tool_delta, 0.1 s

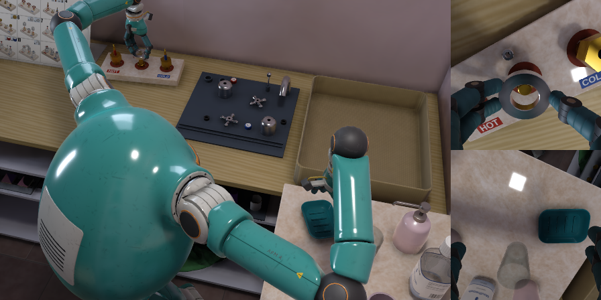R 255 933 677, -1 100 0, -19 0 98, 126, tips 0 -75 146, 12 74 147, -12 74 147. L -308 1090 1530, 1 100 -1, 78 -1 -62, 48, tips 0 33 145, 12 -32 146, -12 -33 146. Base. Camera 1187, 1 73 68, 100 -1 0

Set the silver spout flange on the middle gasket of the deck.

R500500500t500500500i500500500m500500500 L500500508500500500485t500488497i500511498m500510498 B500500500
